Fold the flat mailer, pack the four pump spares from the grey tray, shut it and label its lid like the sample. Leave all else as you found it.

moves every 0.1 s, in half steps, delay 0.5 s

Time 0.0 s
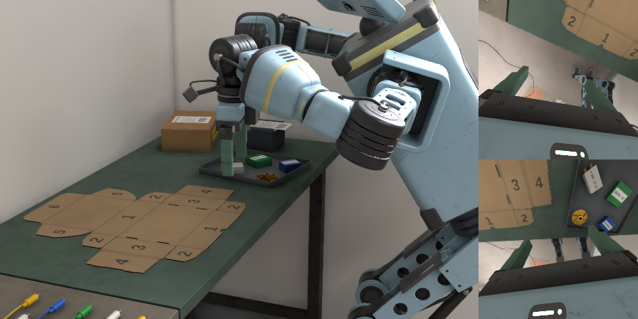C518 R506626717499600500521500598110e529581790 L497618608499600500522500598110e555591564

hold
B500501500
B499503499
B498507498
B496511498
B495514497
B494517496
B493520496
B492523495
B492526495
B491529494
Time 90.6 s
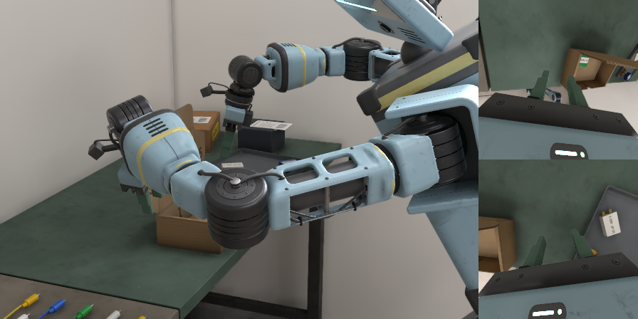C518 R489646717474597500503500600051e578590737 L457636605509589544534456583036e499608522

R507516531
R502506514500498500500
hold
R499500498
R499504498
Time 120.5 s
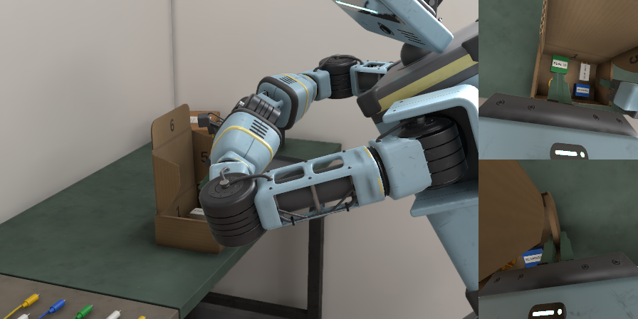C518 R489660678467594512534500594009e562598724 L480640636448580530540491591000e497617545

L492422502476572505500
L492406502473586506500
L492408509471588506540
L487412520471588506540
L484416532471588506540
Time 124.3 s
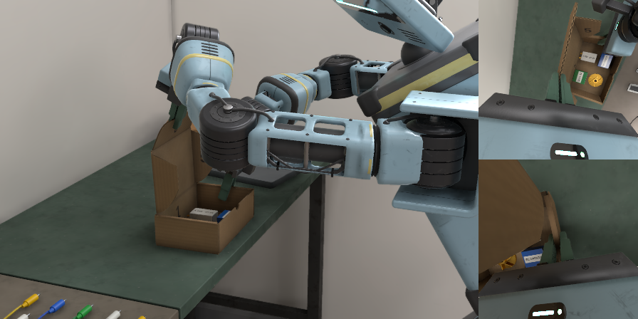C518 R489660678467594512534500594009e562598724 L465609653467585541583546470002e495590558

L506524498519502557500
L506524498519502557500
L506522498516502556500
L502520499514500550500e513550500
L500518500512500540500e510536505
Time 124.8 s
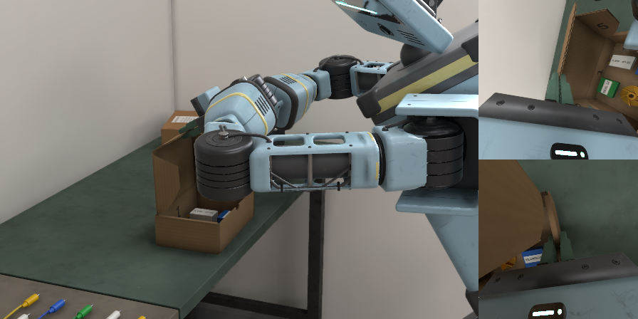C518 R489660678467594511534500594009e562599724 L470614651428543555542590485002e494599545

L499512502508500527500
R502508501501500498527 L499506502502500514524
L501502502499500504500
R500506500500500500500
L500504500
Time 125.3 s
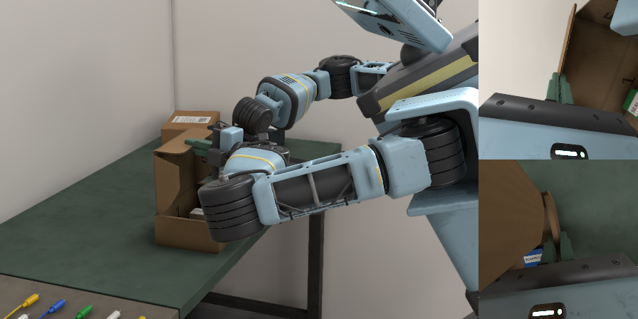C518 R489661678467594511534500594009e562598724 L472619650419496559496600502002e497616543

R504488501 L505500496497496490538
R518448499 L525488486490484465500e507522510
R532414501498500501500 L544474479481476443500e513540530
R538418524490498501500 L544464485477484434500e510528549
R538440551482494501500 L529452498477494434500e499490561
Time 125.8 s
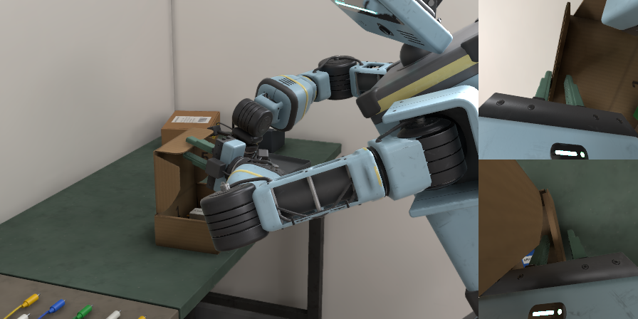C518 R489662678468594512534500594036e562599724 L471620650422478558479597508026e498620543

R521458565482486503540 L511444509477500434500e488452568
R496472557490468507540 L492442517476500432500
R477484548497454511540 L478444519476500430500
R466490541502450514540 L471462523477502436500e496422564
R463494531504452515533 L466484527482502445500e499424546
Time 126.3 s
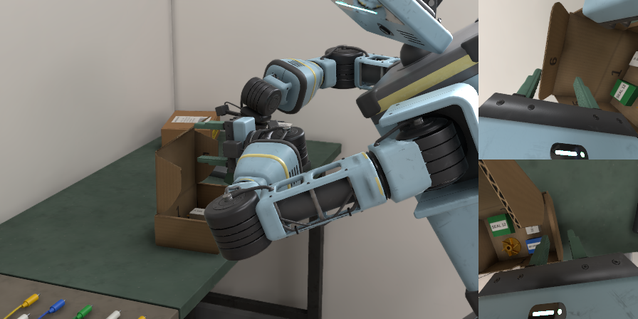C518 R495648679467594509533503594036e567593729 L478616647414514549513599495064e500625549

R464496525506454515500 L460492526484500451500e503428541
R464498521506456513500 L461496522485498456500e507430538
R465500516506458513500 L464502519489498464500e510442541
R464500513506460513500 L466504518491498469500e516454541
R464500511504460513500 L468504518492500471500
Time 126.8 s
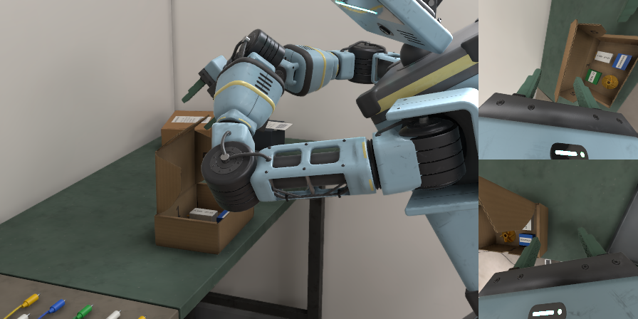C518 R494641693461592492507512599074e581593739 L477602651437566541563574477064e497608567

R455504509504452515500 L480504510493500481500
R443506510507440519500
R438506510508436521500 L498502499
R438504508508436521500
R441506505507440519500
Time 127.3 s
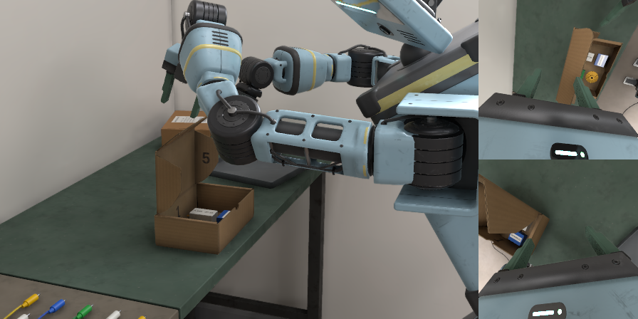C518 R485640699456587480466504594100e580596738 L467601657470591529587538468064e500591579

R441512492507448517500
R444516479506460515500
R453518461505476509500
R466518454
R482514468
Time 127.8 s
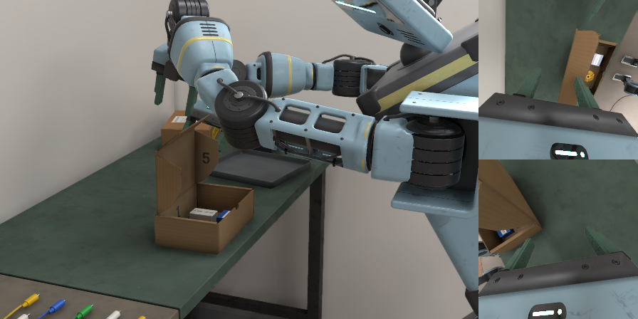C518 R471641702458582462425492566100e569601730 L464602659481595525590527466064e502587583

R493506490
hold
hold
hold
hold
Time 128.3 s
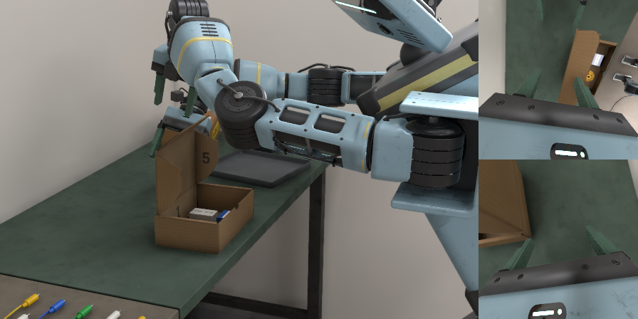C518 R456645694465580452408480533100e553603712 L464602659480595525590527467064e502587583

hold
L501500498
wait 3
L499526502501500496500
L502552501500500492500
L524558491497500488500
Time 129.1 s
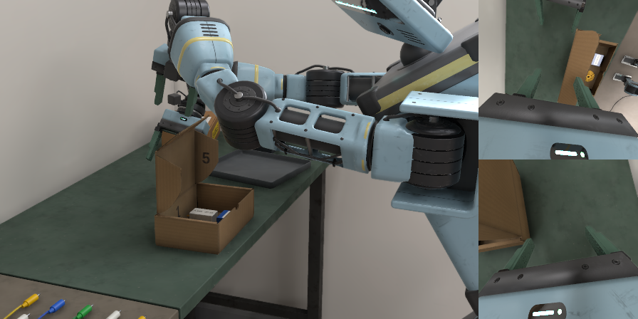C518 R456646693464580452408479534100e552603711 L464602659480595525590527467064e502587583

L551546481495500489500e488542472
L566548477494500485500e485532463
L566554477493500483500e486522458
L558560479494500479500e487516464
L551564483492500479500e492514471
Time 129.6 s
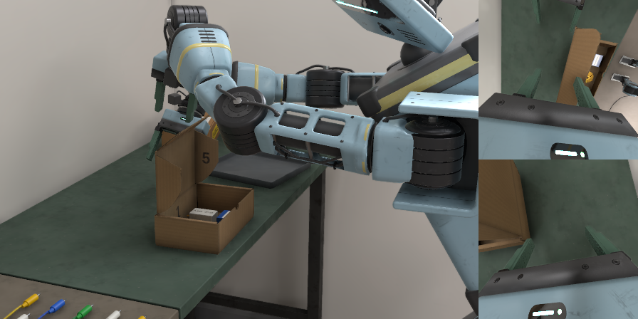C518 R456646693464580452408479534100e552603711 L464607659483595525591525467064e502591583

L530542489494500487500e496508485
L510516497498500494500e498502494
hold
hold
R487518454 L506512498499500496500
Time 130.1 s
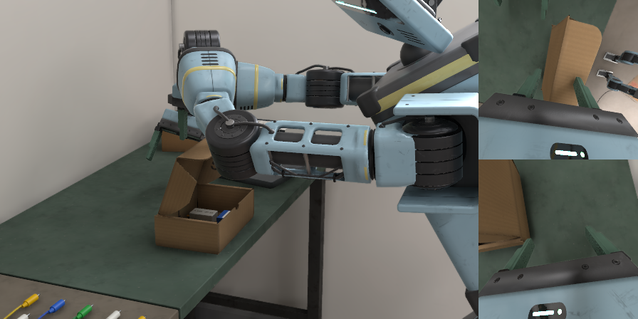C518 R456646693464580452408479534100e552603711 L478619654495598521593512466064e498598574

R473536408501498502500 L512524497498500494500
R470538388 L513534494498500492500
R472524398 L511538495
R483514420 L511536495506500519500
R492508442 L509532495515500546494
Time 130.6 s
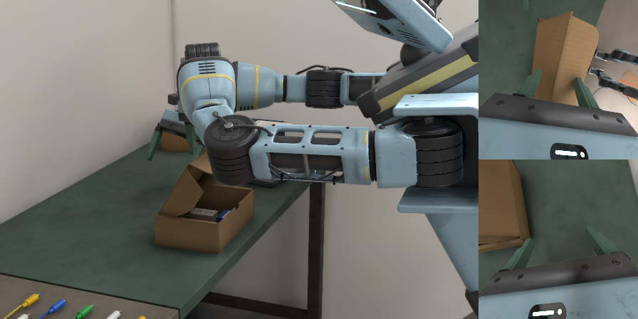C518 R456646693464580452408479534100e552604711 L483626652503598518594503466064e498599571

R497502468 L507530496518500555500
L504530499518500555491
L500530500518502555500
L498526501519502551491
L496516501514500533500
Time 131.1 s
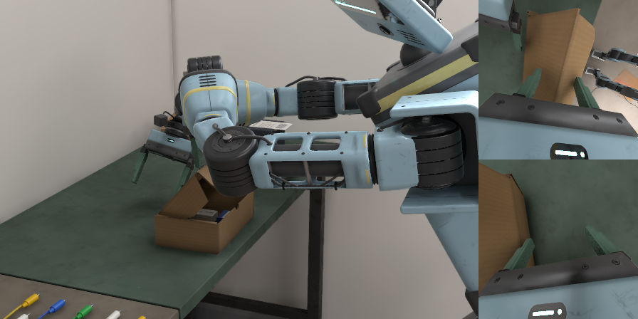C518 R449653669464580452408479533100e546608698 L487634651503598518594503466064e497605569

L498506501
hold
hold
hold
L498514501504500513500
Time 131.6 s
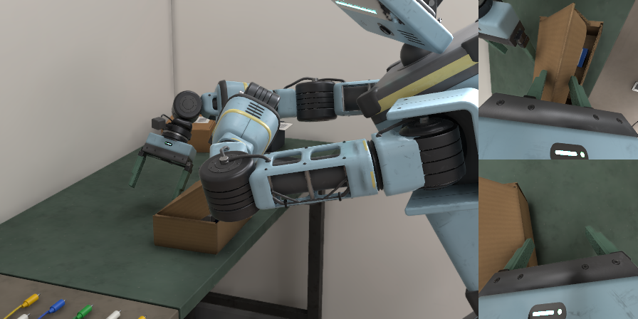C518 R449653665464580452408479533100e545608697 L489641650458584534580552471041e496612557

L501526498507500525500
L505532496509502522500
L505528496503500510504
L507518496491500478500e499494504
R499498504500500500460 L509504495480498445506
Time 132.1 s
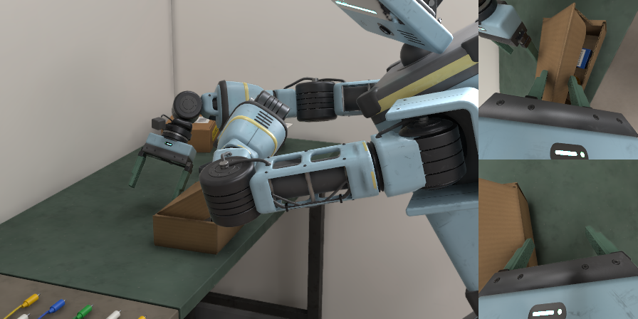C518 R449653665464580452408479533100e545608697 L489641650452580536577558472041e497613556

R506472534504502501460e511478530 L517498493476498432500
R512438571509504504460 L522504491476500432515
R526428597513506509460 L523512493482502447500
R540444601517508510460 L514520498488500466500
R555464605520510511472e572480604 L508526500492500479500
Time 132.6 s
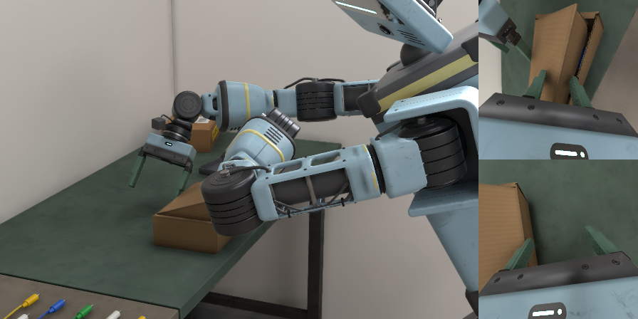C518 R448653665464580452408479533100e545608697 L491647649452580536576558472052e497617555

R566480604520510511500e581482599 L504526501497500488500
R572492606520508511500e591486592 L502526499498500494500
R573494600519508509500 L502522499
R575496601521508508500 L500512500
R573496600521508508500
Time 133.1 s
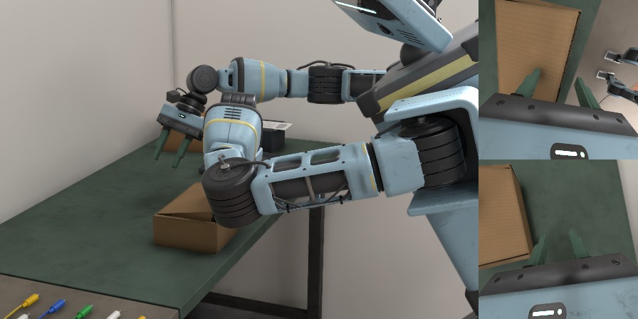C518 R455639685457583464412469535034e553601714 L495650647494598521593513466068e498615560

R573498602520510511500
R571496600520510511500e596492543
R572496604519510509500e594488535
R571494600519508509500
R573496602520508511500
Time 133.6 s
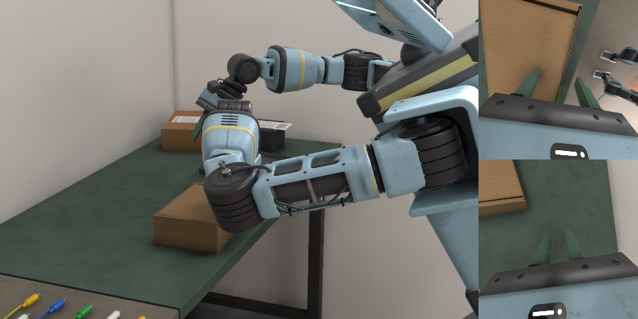C518 R473637710447583482418455535028e577598736 L496654647497598520593509466068e498617561

R571496602520508511500
R571496602520510511500
R571498602520510511500
R574502604517508514500
R573506602514504519500
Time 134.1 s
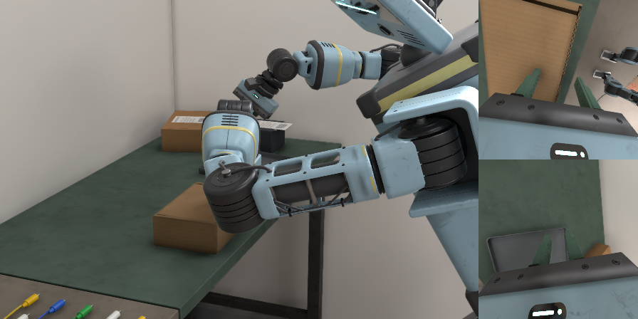C518 R493636738439579502426441533028e603597747 L496654647497598520593510466068e498618561

R573508602511502522500
R573510602509500522500
R566510591508500521500
R559508581507500519500
R549508569507500517500
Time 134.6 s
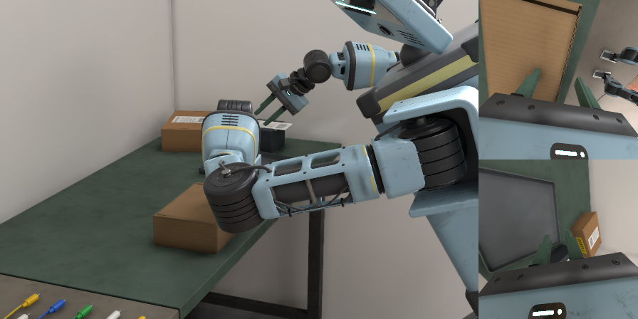C518 R515635767430568522437427526028e628597749 L496654647497598520593510466068e498618561

R539510555506500515500
R529512542505500511500
R522512533505500509500
R520512534503500510500e506514498 Le502502499
R515512523502500508500
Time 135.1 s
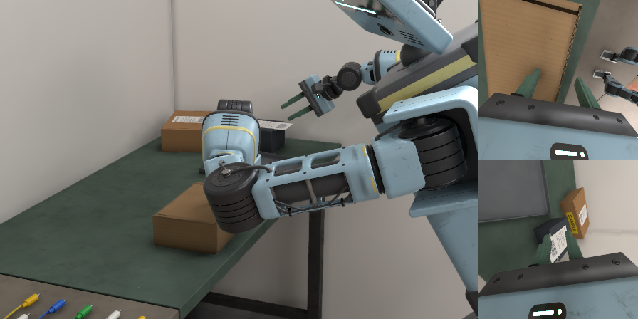C518 R533637791419552527452414520028e646595745 L496654647497598520593510466068e498618561

R506514513
R501516504501500504500
R498516499
R498514501501500502500
R498514501502500501500
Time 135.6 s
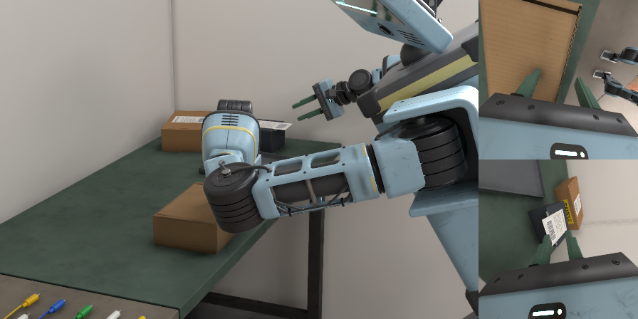C518 R541640801414543529460410516028e649595744 L496654647497598520593510466068e498618561

R499512502503500503500
R501512502
R501512502501500502500
R498514501501500502500
hold
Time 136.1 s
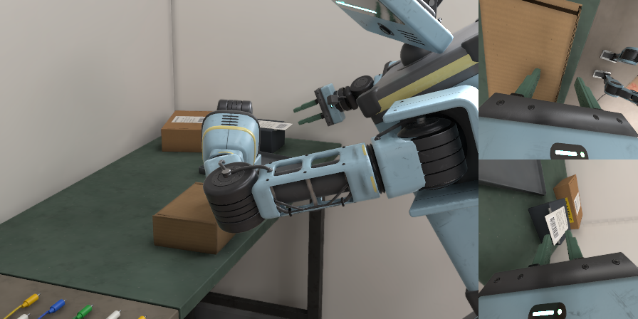C518 R541644802413540530463408515028e649597744 L496654647497598520593510466068e498617561

hold
hold
hold
R498502501
hold
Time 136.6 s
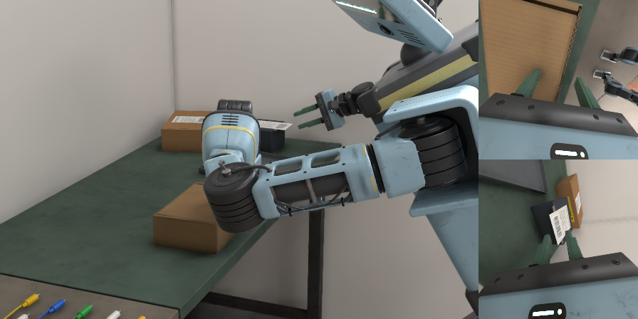C518 R541646803413538531465407514028e649599744 L496654647497598520593510466068e498617561

R494500502499500496500 L499496498
R487502504495498489500 L498470499
R478504504493498483500 L491444498499500498460
R475510507494500487500 L467448493498500499460
R473514508 L442466486495500497460
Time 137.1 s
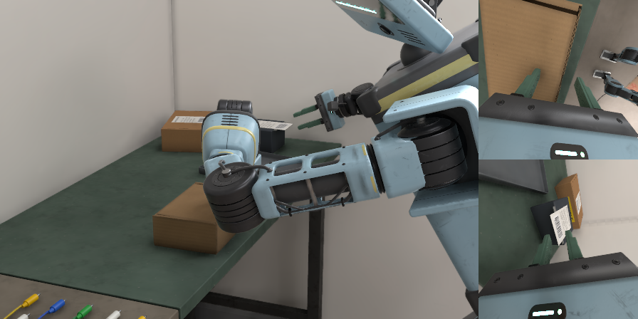C518 R541647803412537530465407514028e649600744 L496654647497598520593510466068e498617561

R473516508 L428480481494500495460
R475514507 L425484480494500495465
R483510507 L425488478495500497500
R491506505500500500472 L421486479495500497500
R496502501 L424488481495500497500
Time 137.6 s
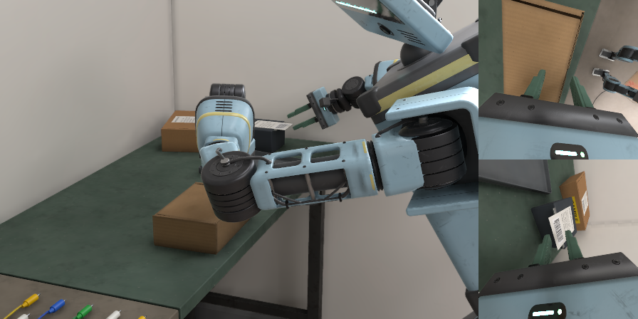C518 R537648804416546528457411517028e642596746 L493646646498598519594508466049e497613561

L430488483495500497500
L442490486495500497500
L454494491496498499500
R498518501499500496500 L474500495
L489500499
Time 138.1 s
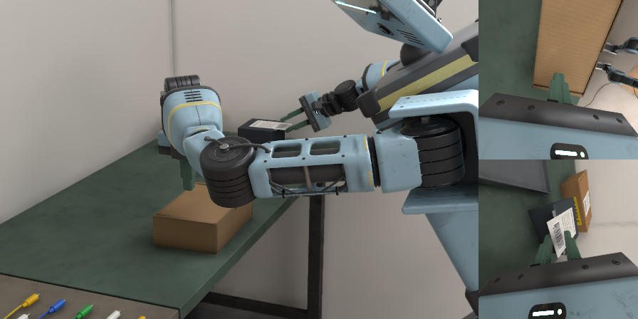C518 R532651806416547528457412518017e635595748 L471641641503599513594502465000e496607563

R498518501
hold
hold
hold
L497502505
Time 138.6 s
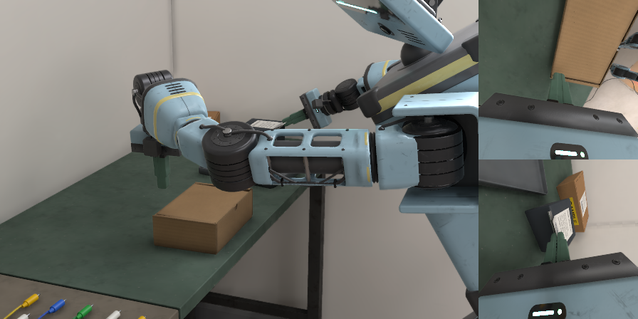C518 R532649806415544529459410517000e636596748 L459639638504599510594500466000e497601568

hold
hold
L499502502
hold
hold
R494498502
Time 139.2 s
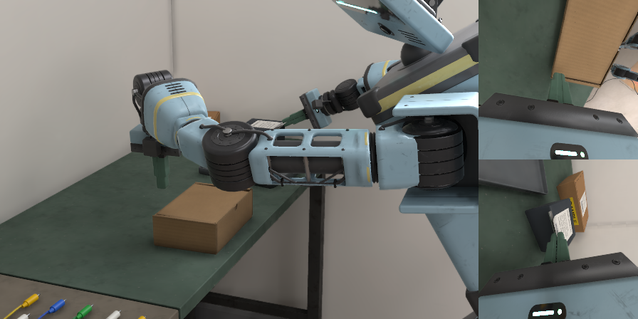C518 R532649806415544529459410516000e636596748 L459639638504599510594500466000e497601568

R492476502e501492498
R488442501e508490498
R489422497
R488426479
R485450454
R480462439499498498500
R476474426
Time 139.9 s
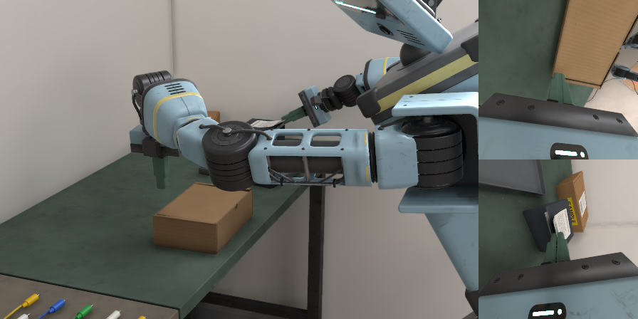C518 R531645806416546529457411517000e636595748 L459640639504599510594500466000e497601569

R472488412
R469498401
R466498389
R465498381500498500500
R463496380
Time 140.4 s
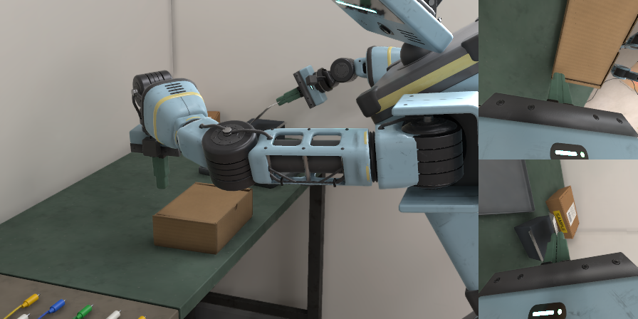C518 R526630796416547528456412517000e641594747 L459640638504599510594500466000e497601569

R464498381500498500500
R463498380
R464500377499498502500
R468502376
R471504377501498504500
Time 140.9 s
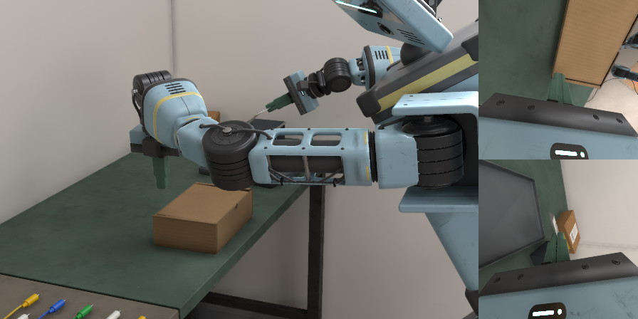C518 R517629767416547527456412516000e641593747 L459639638504599510594500466000e497601569

R471506377
R471508377501500504500
R469508378501500504500e382490482
R468508376501500504500e375490472
R470506375501500504500e369494457
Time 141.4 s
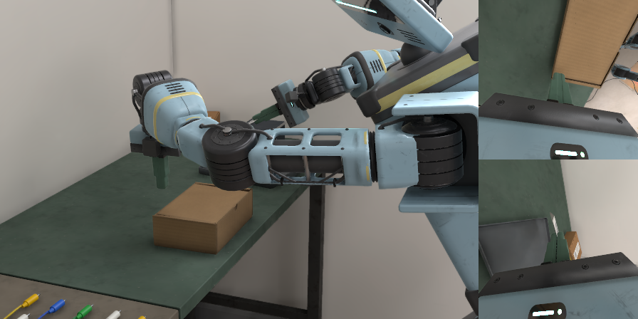C518 R509628737415546526457411516000e627590749 L459639638504599510594500466000e497601569

R471506377503500503500e369502444 Le499492496
R471508377503500503500e372508431
R471508379501500504500e382510422
R471508379501500504500e389512411
R471506386e402512406
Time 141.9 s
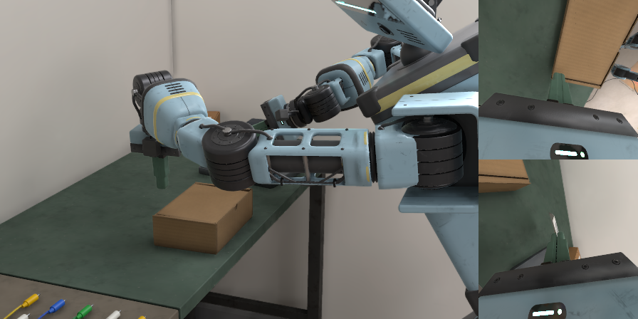C518 R499630701413542526460409515000e598587745 L459639638504599510594500466000e497601569

R476506395501500502500
R478502411501500504500e440510422
R484504432e456496434
R489502453
R496502478
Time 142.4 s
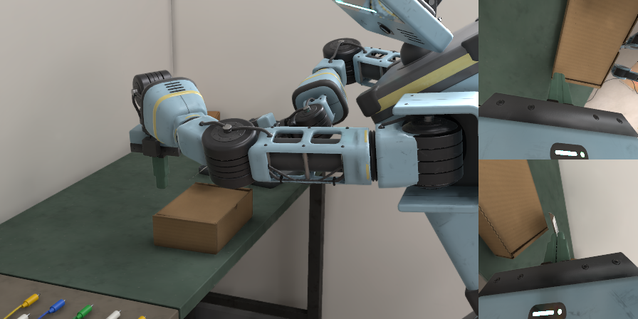C518 R492632672412539527463408514000e565589727 L459639638504599510594500466000e497600568

hold
R501500502
hold
R498504499
R493514496500498500500
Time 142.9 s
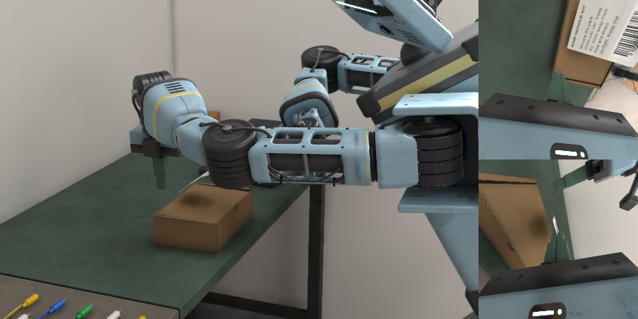C518 R487633650411537527465407513000e549591707 L459640638504599510594500466000e497600568

R493522496
R495524497
R501528498
R510530497
R513532496
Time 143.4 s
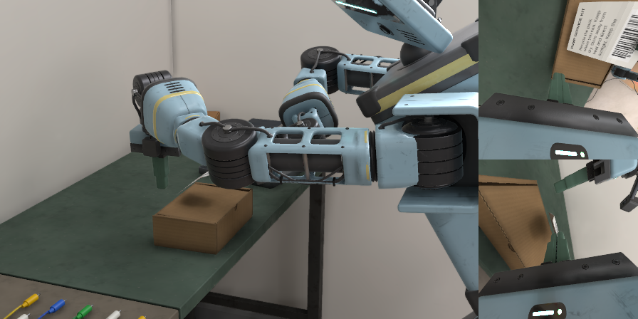C518 R486634649411537527465407513000e549591707 L459639638504599510594500466000e497600568

R515534496e496514493
R512532497
R507526496
R506518498
hold
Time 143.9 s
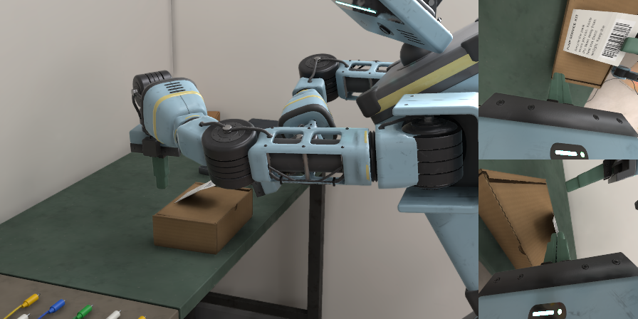C518 R486641648411537526465407513000e548596706 L459639638504599510594500466000e497600568

R500502500
hold
hold
L523514535
L545530568
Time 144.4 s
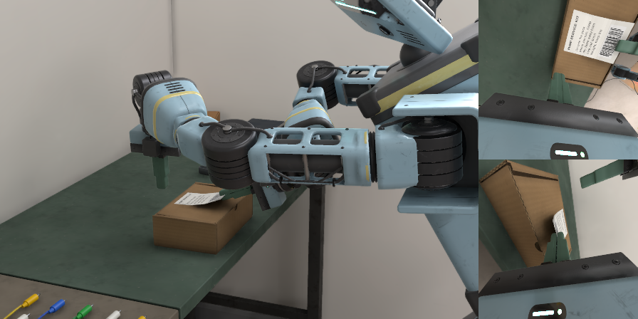C518 R489648647411537526465407513000e547600704 L459639638504599510594500466000e497600568

L554534578
L544532566
L530536547
L520540527
L510538512
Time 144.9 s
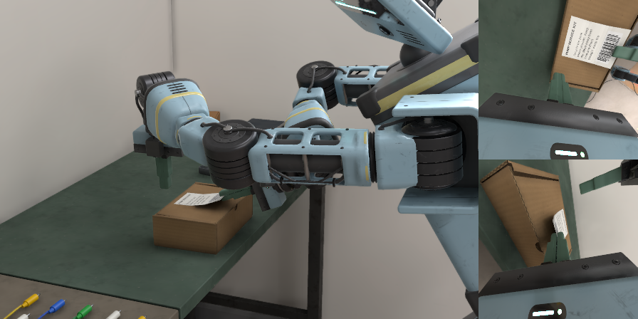C518 R489648647411537526465407513000e547600704 L462641643504599510594500466000e497601570

L504532505
L500518500
R500500500500500500513
hold
hold
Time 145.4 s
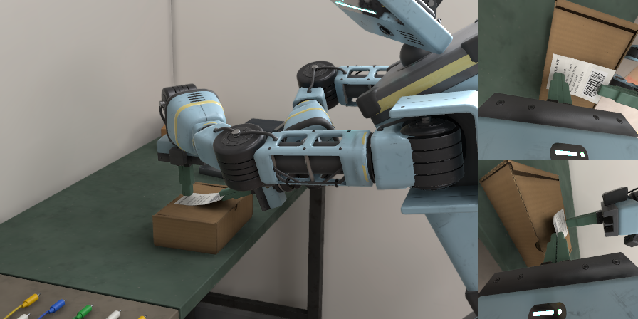C518 R489648647411537526465407513000e547600704 L471651656504599510594500466000e502606581

hold
hold
hold
hold
hold
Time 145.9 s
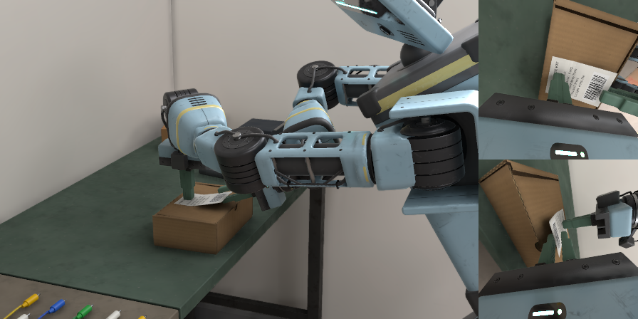C518 R488648647411537526465407513013e547600704 L471653657503599510594500466000e502607581

R498502501
hold
R499502502
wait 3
R506500498
R516498497
R527488500499498496500
